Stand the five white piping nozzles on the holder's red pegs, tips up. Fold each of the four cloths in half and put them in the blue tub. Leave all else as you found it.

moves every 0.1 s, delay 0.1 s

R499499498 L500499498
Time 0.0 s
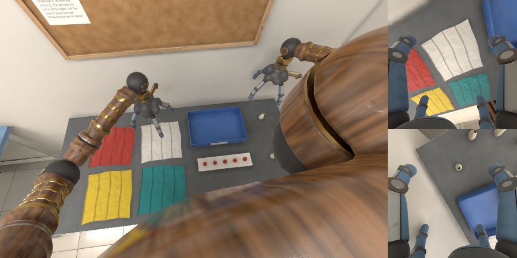C564 R607697410500600500411500454195t500390679i609500679m500609679r391500679e646583322 L446697362500600500589500546196t500610679i610500679m500390679r390500679e390641275 E472564

Rt500506500i494500500m500494500r506500500
R500499498t500512500i489500500m500489500r511500500 L499499499
R501500498t500511500i489500500m500489500r511500500
R501501498500499500500t500508500i489500500m500489500r511500500
R501501497t500506500i489500500m500489500r511500500
R501502497500499500500t500505500i489500500m500489500r511500500
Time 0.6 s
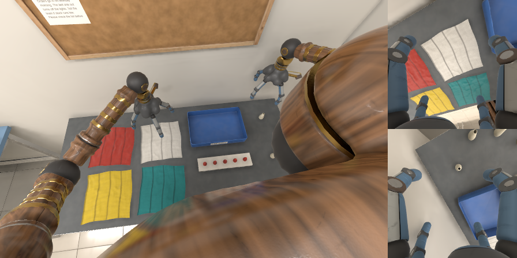C564 R607697410500600500411500454173t500403679i596500679m500596679r404500679e646583322 L446697362500600500589500546196t500610679i610500679m500390679r390500679e390641275 E472564

R501503497t500506500i489500500m500489500r511500500
R501503497501498500500t500507500i489500500m500489500r511500500
R502503496t500508500i489500500m500489500r511500500
R503504495500498500500t500508500i489500500m500489500r511500500
R503505495500498500500t500508500i489500500m500489500r511500500
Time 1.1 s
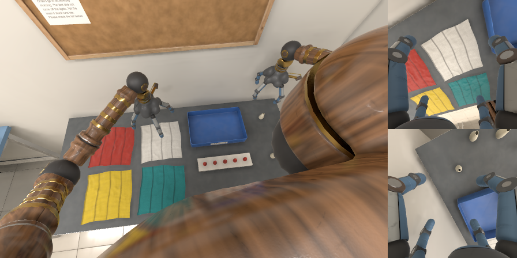C564 R608700409500600500413500452146t500414679i579500679m500579679r421500679e646584321 L446697362500600500589500546196t500610679i610500679m500390679r390500679e390641275 E472564

R502506496500498500500t500509500i489500500m500489500r511500500
R503507495500498500500t500509500i488500500m500488500r512500500
R503507495500497500500t500509500i488500500m500488500r512500500
R504507495500497499500t500510500i488500500m500488500r512500500
R504508494500497499500t500511500i487500500m500487500r513500500
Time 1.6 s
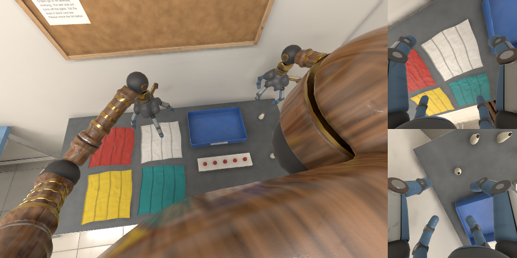C564 R610704407499600500415499448115t500427679i562500679m500562679r438500679e646586320 L446697362500600500589500546196t500610679i610500679m500390679r390500679e390641275 E472564

R504508494501497500500t500512500i487500500m500487500r513500500
R504508494501497500500t500512500i487500500m500487500r513500500
R504508494500497500500t500513500i493500500m500493500r507500500
R504509494500497500500t500513499i494500499m500494499r506500499
R504509494500497500500t500513499i495500499m500495499r505500499
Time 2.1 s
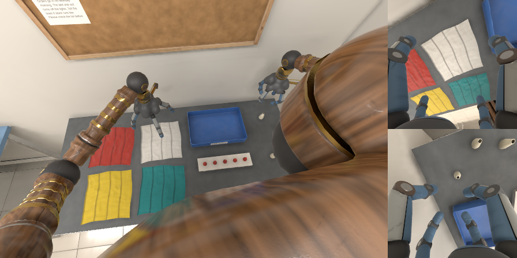C564 R612709405500600500418500443079t500446679i544500679m500544679r456500679e646589318 L446697362500600500589500546196t500610679i610500679m500390679r390500679e390641275 E472564

R504508495500497500500t500504499i492500498m500492498r508500498
R504507495500497500500t500512496i478500492m500478492r522500492e498502503
R504508494500497500500t500503500i500500501m500500501r500500501
R504508494501497500500t500507499i493500498m500493498r507500498
R504508494501497500500t500498502i511500504m500511504r489500504
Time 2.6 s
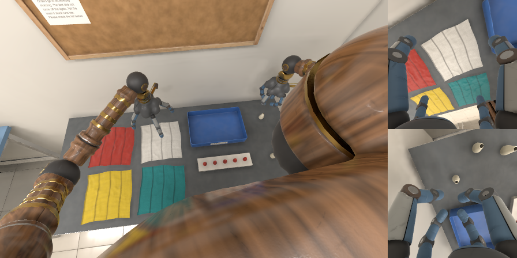C564 R615714402500600499422499438047t500462677i529500675m500529675r471500675e646591317 L446697362500600500589500546196t500610679i610500679m500390679r390500679e390641275 E472564

R504508495500497499500
R504509495500497499500
R503509495500497500500
R502509495500497500500
R502509495500497500500
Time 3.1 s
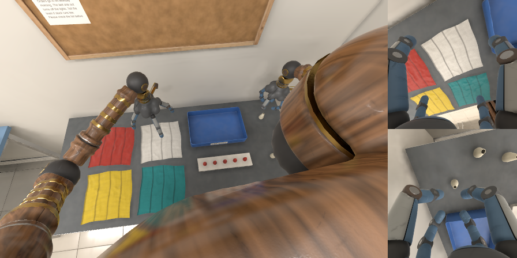C564 R617720400500600500425500434059t500460678i539500679m500539679r461500679e646593316 L446697362500600500589500546196t500610679i610500679m500390679r390500679e390641275 E472564

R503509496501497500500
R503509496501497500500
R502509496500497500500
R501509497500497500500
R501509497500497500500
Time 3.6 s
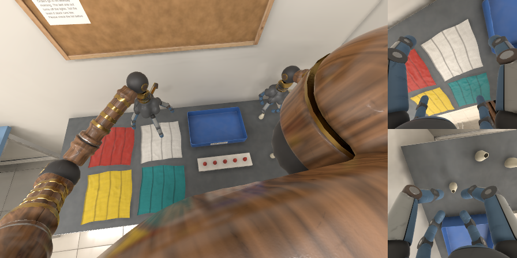C564 R619725399500600500429500429060t500460678i540500679m500540679r460500679e645597315 L446697362500600500589500546196t500610679i610500679m500390679r390500679e390641276 E472564

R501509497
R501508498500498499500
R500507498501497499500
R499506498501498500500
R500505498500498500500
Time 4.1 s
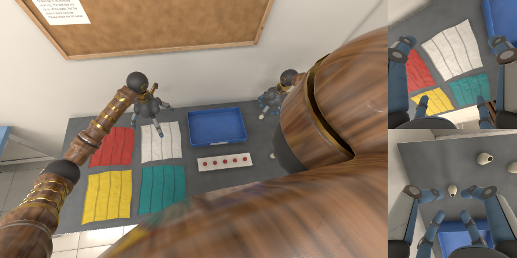C564 R619731398500600500433500426060t500460678i540500679m500540679r460500679e643600316 L446697362500600500589500546196t500610679i610500679m500390679r390500679e390641275 E472564

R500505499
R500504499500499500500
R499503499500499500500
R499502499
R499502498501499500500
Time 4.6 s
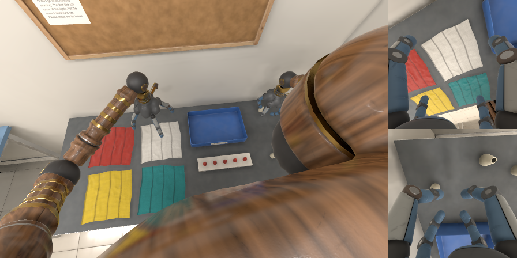C564 R619734398500600499435500424060t500460678i540500679m500540679r460500679e642602316 L446697362500600500589500546196t500610679i610500679m500390679r390500679e390641275 E472564

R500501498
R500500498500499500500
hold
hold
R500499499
